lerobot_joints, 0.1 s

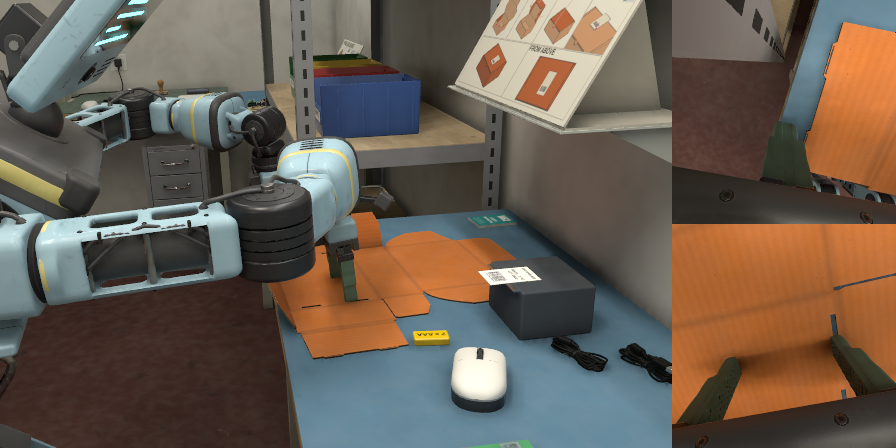R joints 127 9 -90 78 -94 89 -109, 580 -2 16, 11 0 -99, -5 -100 0, 89. L joints 135 60 -100 102 -90 85 -141, 542 350 13, 8 3 -100, -6 -100 -4, 0. Torso joints 270. Base. Camera 291 -1000 474, 26 91 -32, 96 -28 -3
{"right_j1.pos": 127.1, "right_j2.pos": 9.3, "right_j3.pos": -89.6, "right_j4.pos": 77.9, "right_j5.pos": -94.2, "right_j6.pos": 89.0, "right_j7.pos": -108.7, "right_grip.pos": 81, "left_j1.pos": 135.1, "left_j2.pos": 59.9, "left_j3.pos": -100.4, "left_j4.pos": 102.3, "left_j5.pos": -90.3, "left_j6.pos": 84.8, "left_j7.pos": -141.2, "left_grip.pos": 0, "t1.pos": 270.5, "forward.pos": 0.0, "left.pos": 0.0, "turn_left.pos": 0.0}

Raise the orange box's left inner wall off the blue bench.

{"right_j1.pos": 126.4, "right_j2.pos": 9.6, "right_j3.pos": -89.8, "right_j4.pos": 78.1, "right_j5.pos": -94.4, "right_j6.pos": 88.1, "right_j7.pos": -108.7, "right_grip.pos": 81, "left_j1.pos": 134.8, "left_j2.pos": 58.6, "left_j3.pos": -100.3, "left_j4.pos": 103.4, "left_j5.pos": -90.5, "left_j6.pos": 85.0, "left_j7.pos": -138.5, "left_grip.pos": 0, "t1.pos": 270.0, "forward.pos": 0.0, "left.pos": 0.1, "turn_left.pos": 0.0}
